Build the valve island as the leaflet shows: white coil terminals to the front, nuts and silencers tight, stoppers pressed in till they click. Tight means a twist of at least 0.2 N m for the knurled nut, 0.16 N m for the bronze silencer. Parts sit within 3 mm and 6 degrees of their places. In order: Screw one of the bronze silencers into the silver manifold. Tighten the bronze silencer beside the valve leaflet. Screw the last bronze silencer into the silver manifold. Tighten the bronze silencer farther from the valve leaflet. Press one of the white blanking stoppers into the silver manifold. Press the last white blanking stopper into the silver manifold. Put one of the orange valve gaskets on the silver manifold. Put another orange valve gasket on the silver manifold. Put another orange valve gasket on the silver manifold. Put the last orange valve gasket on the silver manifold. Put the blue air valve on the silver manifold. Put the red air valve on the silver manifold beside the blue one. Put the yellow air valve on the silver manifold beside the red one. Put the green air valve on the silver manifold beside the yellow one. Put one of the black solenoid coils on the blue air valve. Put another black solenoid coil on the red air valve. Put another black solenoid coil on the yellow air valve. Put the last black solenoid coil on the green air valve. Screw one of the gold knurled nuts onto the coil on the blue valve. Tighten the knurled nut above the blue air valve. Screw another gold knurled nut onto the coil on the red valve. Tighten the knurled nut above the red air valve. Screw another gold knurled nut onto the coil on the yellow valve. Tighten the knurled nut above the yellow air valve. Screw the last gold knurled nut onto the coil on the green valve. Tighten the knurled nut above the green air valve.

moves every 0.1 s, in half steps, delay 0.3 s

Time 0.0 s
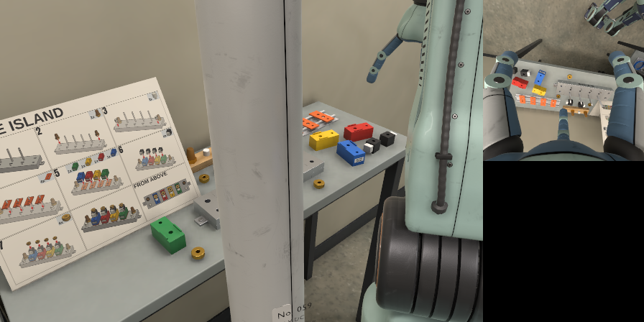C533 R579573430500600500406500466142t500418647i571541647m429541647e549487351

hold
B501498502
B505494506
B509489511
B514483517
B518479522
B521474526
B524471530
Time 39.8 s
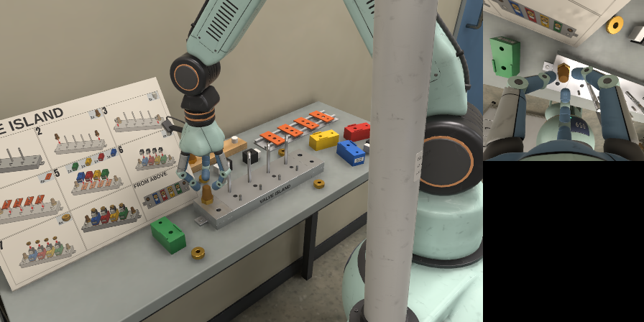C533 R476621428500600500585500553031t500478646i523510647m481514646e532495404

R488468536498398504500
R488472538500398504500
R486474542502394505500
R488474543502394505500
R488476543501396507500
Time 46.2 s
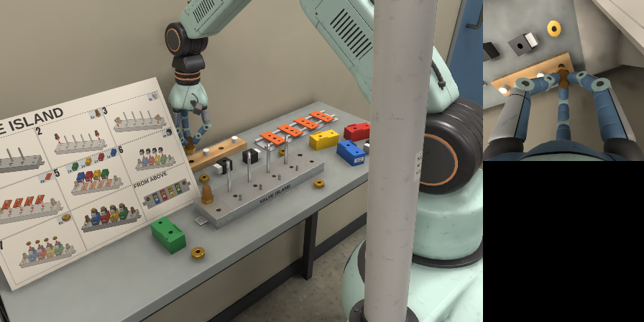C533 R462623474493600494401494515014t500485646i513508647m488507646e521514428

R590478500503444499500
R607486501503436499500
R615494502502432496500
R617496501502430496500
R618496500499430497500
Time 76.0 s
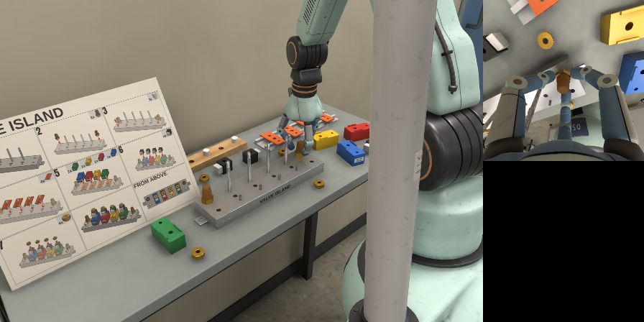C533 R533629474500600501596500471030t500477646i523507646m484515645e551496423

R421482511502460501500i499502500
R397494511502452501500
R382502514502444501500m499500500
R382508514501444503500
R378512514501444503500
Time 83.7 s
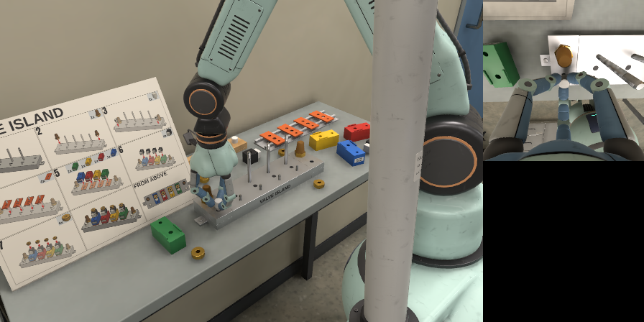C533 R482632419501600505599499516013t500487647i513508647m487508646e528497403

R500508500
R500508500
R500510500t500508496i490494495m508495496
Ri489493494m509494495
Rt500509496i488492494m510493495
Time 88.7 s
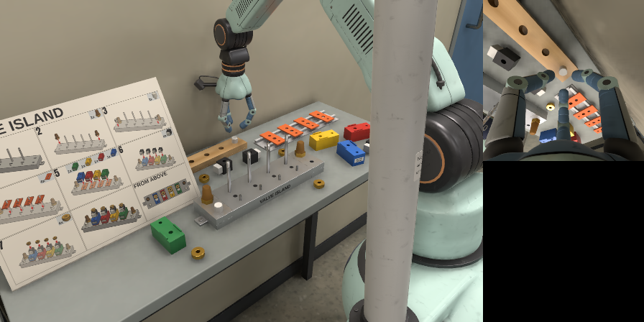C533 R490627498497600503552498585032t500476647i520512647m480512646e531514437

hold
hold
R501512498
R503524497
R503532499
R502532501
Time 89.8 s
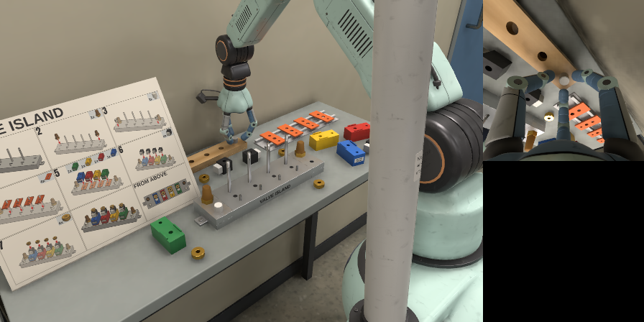C533 R490636497497600504552498585032t500476647i520512647m480512646e530518440

Rt500506500i496497500m504497500
hold
Rt500506500i495497500
Rt500506500i495497500m504498500
Rt500506500i495497500m504498500
Rt500506500i495497500m504498500
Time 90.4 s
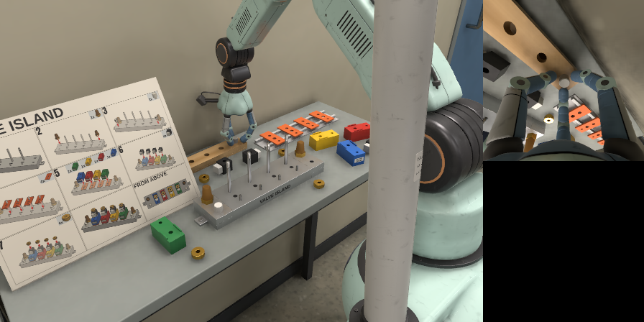C533 R490637497497600504552498585023t500481647i517510647m483510646e530518440

Rt500502500i497499500m504497500
Rt500503498i496498497m503498498
Rt500507496i491495495m507496496
Rt500510495i488493493m511494494
Rm511494494
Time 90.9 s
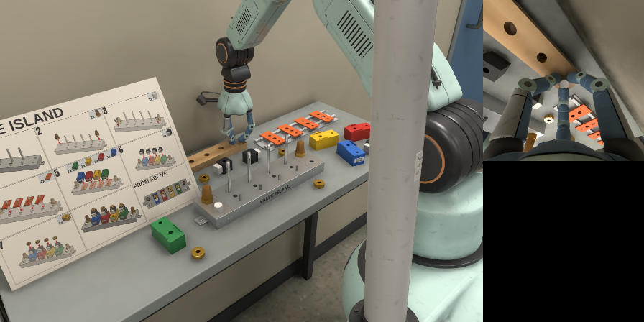C533 R490637497497600504552498585015t500486648i513508648m486508647e530518440

R500498500
R500494500
R500482500
R500470500
R500466500
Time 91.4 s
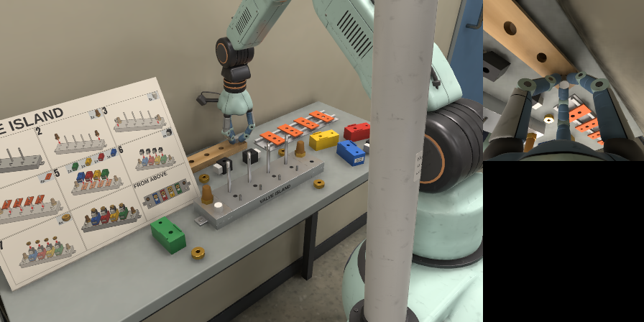C533 R490636497497600504552498585012t500487647i512507647m487508646e530518440

R500470500
R500482500
R500494500
hold
hold
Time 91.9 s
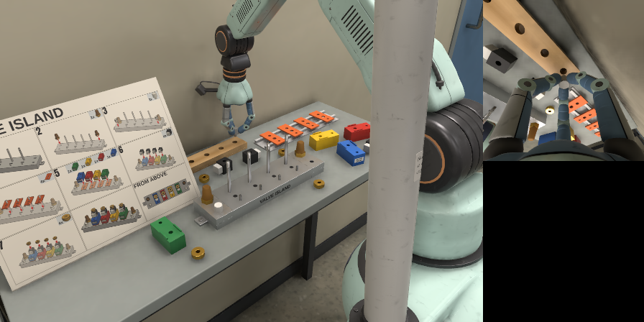C533 R490629497497600504552498585012t500487647i512507647m487508646e532514437

R509486495500512500500
R521474487500526500500
R546468470500544500500
R571470453498560499500
R587476442498570499500
R592484440498572499500
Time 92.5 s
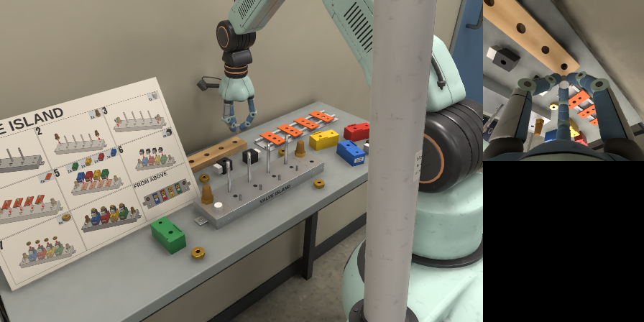C533 R494625495497600505564498577012t500487647i512507647m487508646e535509433

R598486436498566499500
R597486438501554498500
R595490437501532498500
R595494439
R579508450
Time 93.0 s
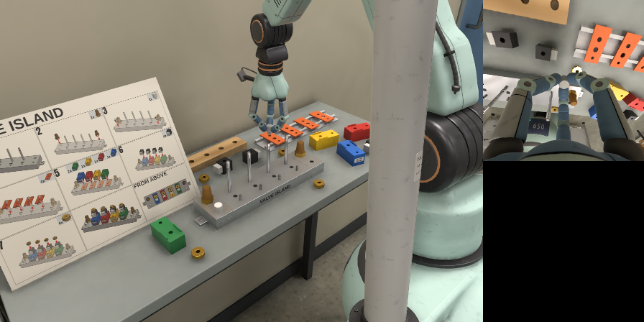C533 R518619479500600505597499525012t500487647i512507647m487508646e549495419

R555522465
R528536482
R510544493
R503538499
R500524500
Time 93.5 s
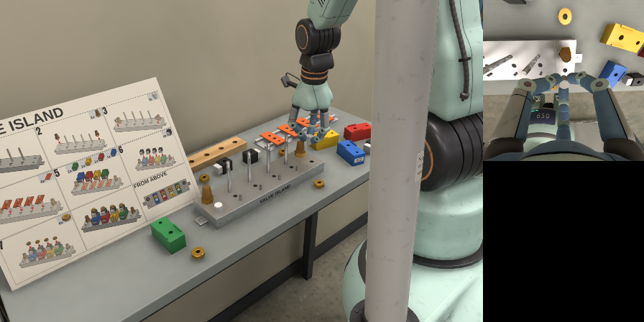C533 R539622466500600506599499515012t500487647i512507647m487508646e555490413

R500512500
hold
hold
hold
hold
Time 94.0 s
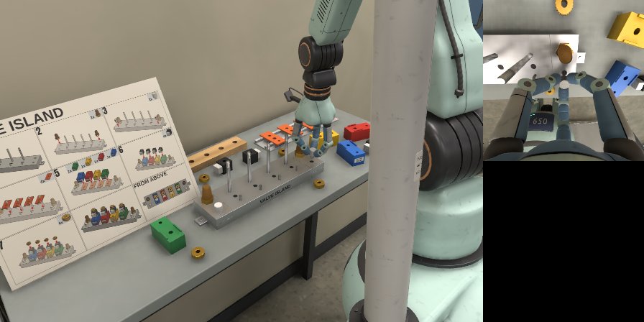C533 R539629466501600505599498516012t500487647i512507647m487508646e553493418

R499504502
R500508504
R500510504
R499510502
R500510500
R500512500
R500512500
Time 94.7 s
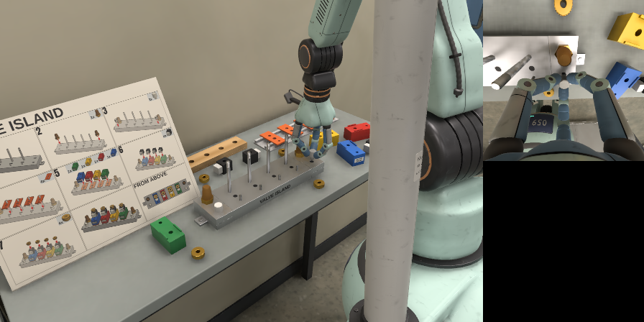C533 R539631466501600505599498516012t500487647i512507647m487508646e553494420

R500512500
R500510500
R500510500
R500508500
R500508500
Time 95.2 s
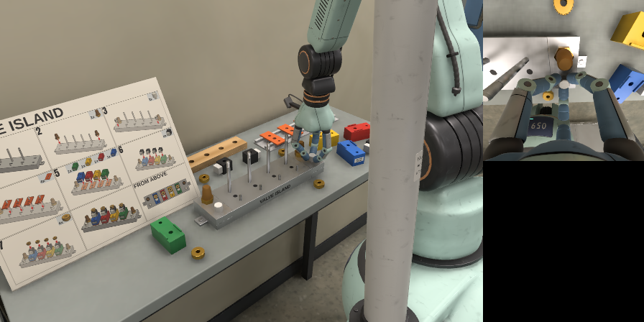C533 R539634466501600505599498516012t500487647i512507647m487508646e552495422

Rt500508496i490492494
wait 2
R500502500
R500498500
R500496500
R500494500
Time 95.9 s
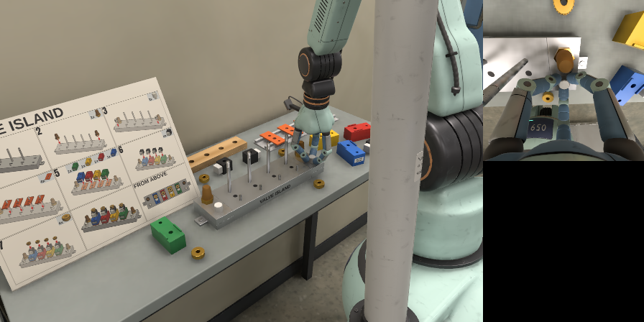C533 R539635466501600505599499516012t500488646i513507647m487508646e552496423

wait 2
Rt500506497i492494495m508496496
Rt500502499i497498499m503498499
Rt500499500i501501500m499501500
Rt500497500i503502500m497502500
Rt500496500i504502500m496502500
Rt500496500i503502500
Rt500496500m499500500
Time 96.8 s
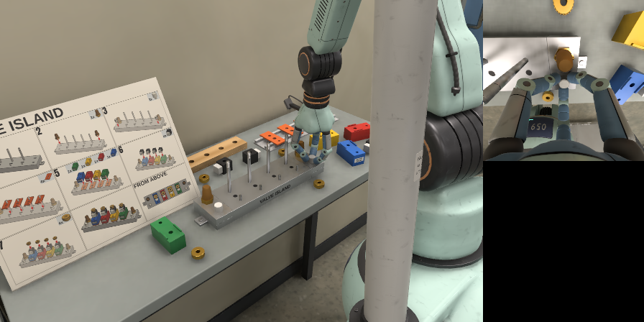C533 R539634466501600505599498516017t500485647i514508647m485509647e552495422

hold
hold
hold
R500480500
R500462500
R497452507
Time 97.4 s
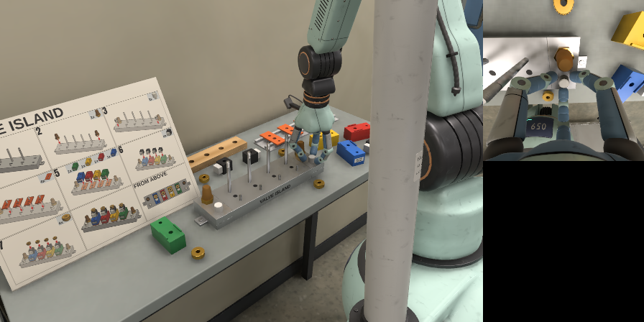C533 R539634466501600505599498516024t500480647i517510647m482510647e552495422

R489452519t500494500i505503500m495503500
R471464546t500484500i514508500m487508500
R456480570498498499500t500486500
R457494573498488499500
R464502561498470499500
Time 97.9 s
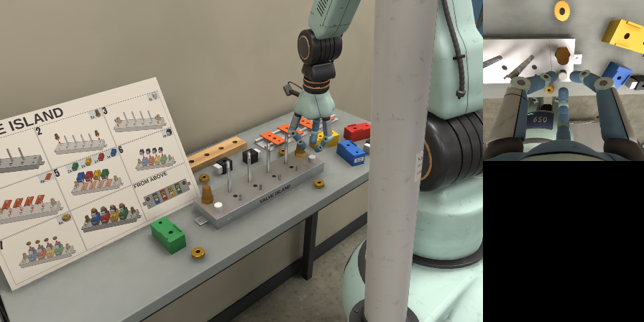C533 R538623469501600506599498516030t500476647i520512647m480511647e554492416

R472504544499440497500
R478502534499414497500
R482502531499400497500
R482502531499394497500
R482504531499396497500
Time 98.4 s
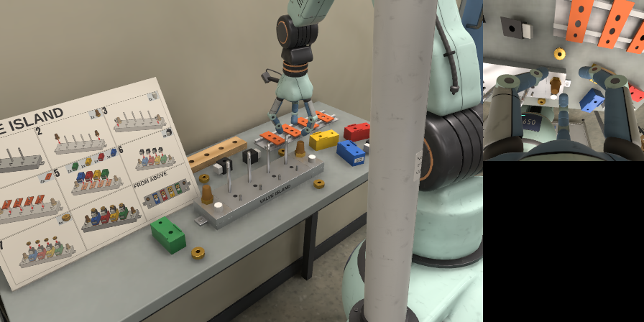C533 R528622486501600504588497547055t500465647i531518647m470518647e549498426

R482504531499396497500
R482504531499394497500
R482504531498398499500
R480506531498396499500
R482506531499396497500
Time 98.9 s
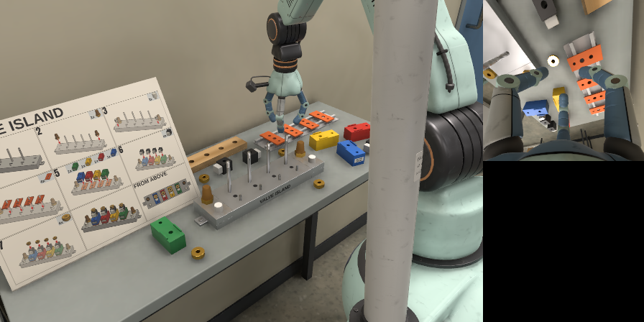C533 R523623494501600503507497600055t500465647i531518647m469518647e546503432

R482508531499392497500
R483510529498396499500
R483514528499398502500
R485518524500402500500
R491520516500416500500
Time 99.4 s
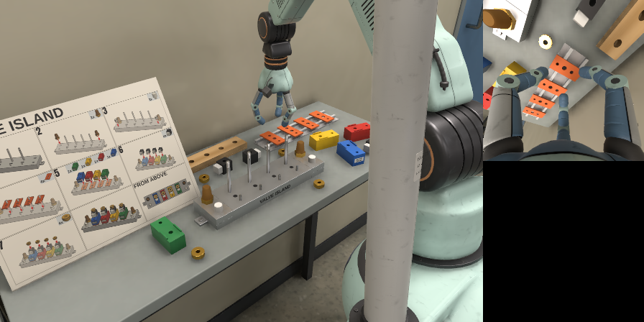C533 R518625503501600501419500559055t500465647i531518647m469518647e543509439

R494520508500434500500
R498520504500466500500
R499518502500490500500
R500512500
hold
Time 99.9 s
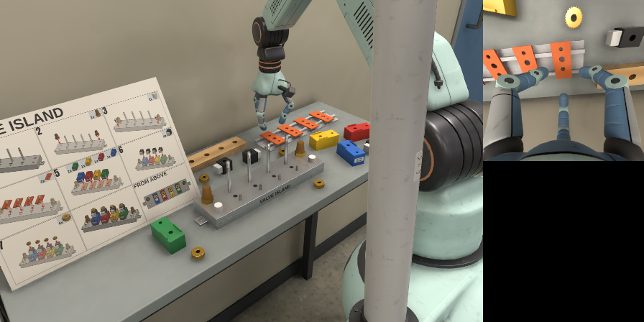C533 R515630507500600500401500486055t500465647i531518647m469518647e541515444

hold
hold
hold
R499512502
R501524503
R502532501
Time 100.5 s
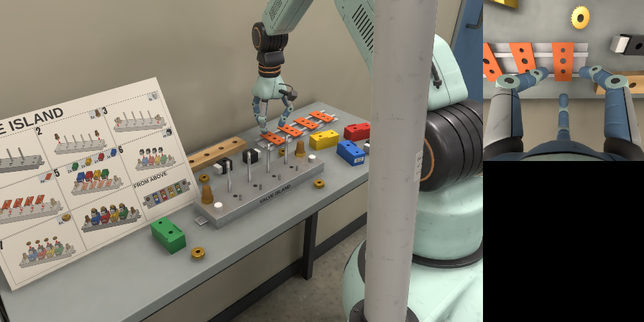C533 R515632507500600500401500485055t500465647i531518647m469518647e541515444

R500534500
R500526500
R500516500
R500508500
R500502500
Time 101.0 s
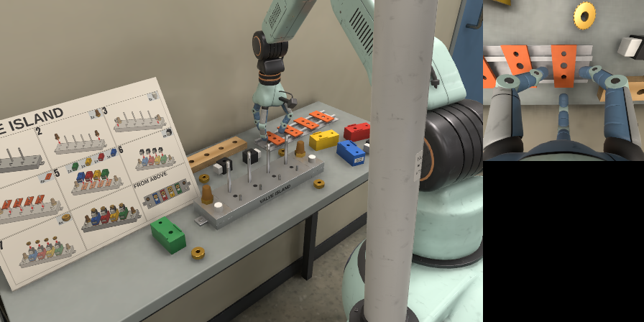C533 R515639508500600500401500485055t500465647i531518647m469518647e540519447

hold
Rt500505500i495497500m504497500
hold
Rt500505500i495497500m504497500
Rt500505500i495497500m504498500
Rt500505500m505498500
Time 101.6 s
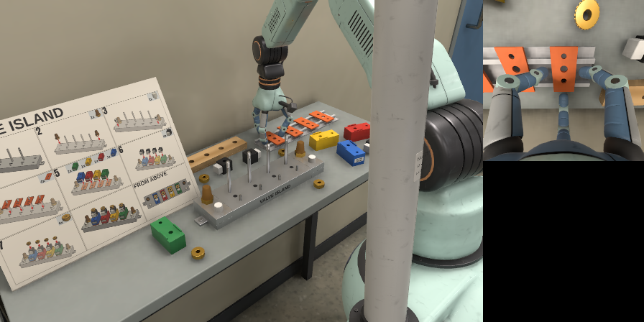C533 R515640508500600500401500485050t500467647i529517647m471517647e540520447

Rt500503499i495497498m504498499
Rt500506497i491494496m507496497
Ri491494496m507496497
Rt500505498i494495497m504497498
Ri493495497m505497498
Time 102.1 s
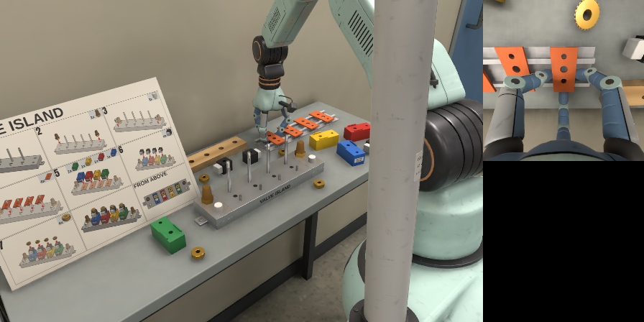C533 R515640508500600500401500485040t500472647i524514647m476514646e540520447

R500496500t500506498i492494497m506497498
R500484500t500507498m507497498
R500476500i492493497
R500474500
R500476500
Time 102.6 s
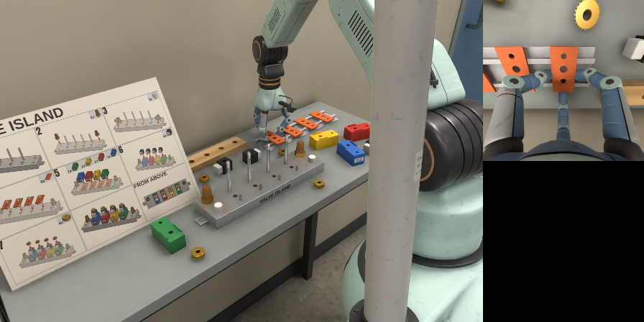C533 R515639508500600500401500485038t500473646i523514646m477513646e540519447

R500484500
hold
hold
hold
R499484497
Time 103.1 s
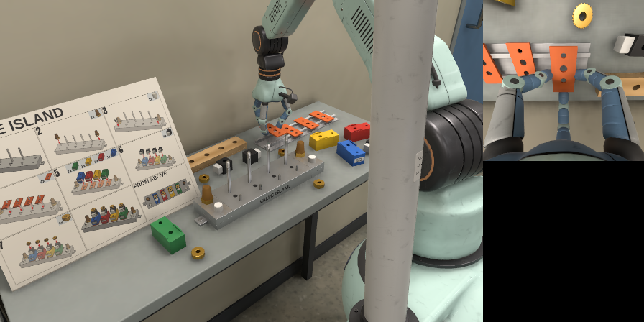C533 R515634508500600500401500485038t500473646i524514646m478513646e541516445

R496466489
R486456463
R474454434
R466458413
R462462398498500499500
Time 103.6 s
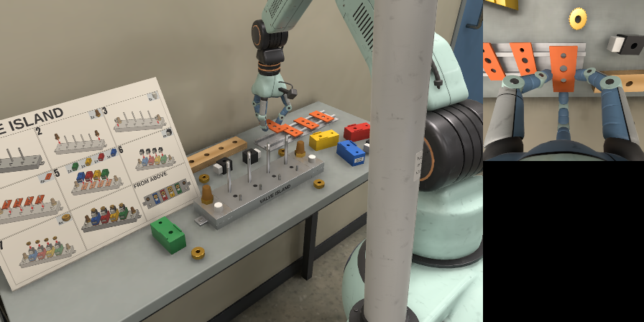C533 R513628504500600500401500485038t500473646i524514646m478513646e541512441

R461468395
R459470395
R459470395i491492496m505496498
R458468392496500498500
R460470393
